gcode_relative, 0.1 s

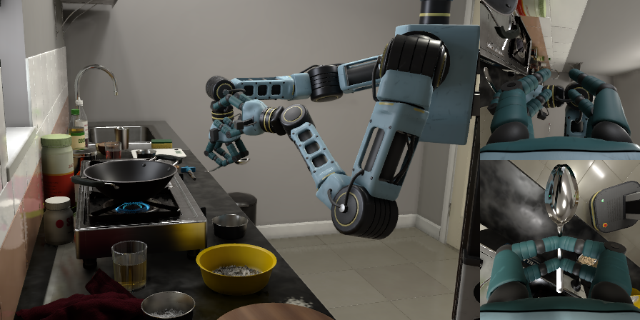R 566 -98 148, -4 -16 -99, -96 27 0, 0, tips 19 -5 107, 19 5 107, -19 6 108, -19 -7 109. L 531 19 314, 96 -28 0, 2 8 100, 25, tips 18 21 131, 19 -21 131, -19 -21 131, -19 21 131. Camera 10 1209 493, 36 -91 -22, -93 -37 2

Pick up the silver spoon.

T2 G91 G1 X0.4 Y-0.5 Z-3.4 A0.0 B0.0 C0.0 S25.1
